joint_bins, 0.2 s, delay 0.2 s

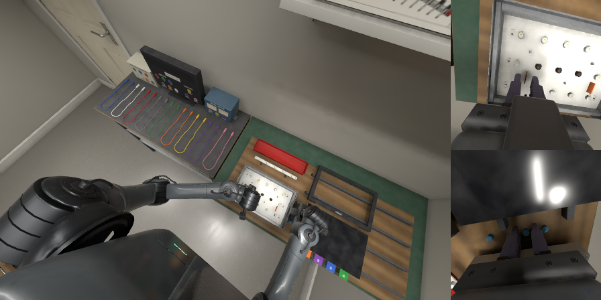R joints -8 0 2 99 8 -90 -106, 382 -271 25, 0 0 -100, -100 -9 0, 25. L joints 7 11 -54 102 -24 -90 84, 335 -17 77, 25 3 -97, 10 -100 0, 22. Torso joints 611. Base. Camera 206 32 869, 30 21 -93, 58 -82 0

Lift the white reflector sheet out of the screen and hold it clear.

128 128 128 131 128 125 129 68 129 128 126 126 129 130 129 60 128 128 128 128
